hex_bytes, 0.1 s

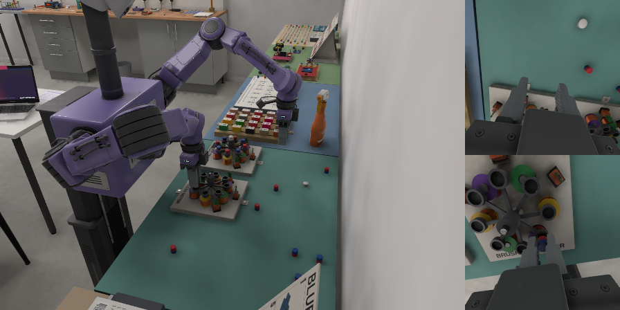R -127 642 872, 0 100 0, -27 0 -96, 15. L 178 586 1055, 0 100 0, -27 0 -96, 44. Base. Camera 732, 0 53 85, 100 1 0

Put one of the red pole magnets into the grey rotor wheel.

80B80180D800800800FFF800800800800800800888800800800
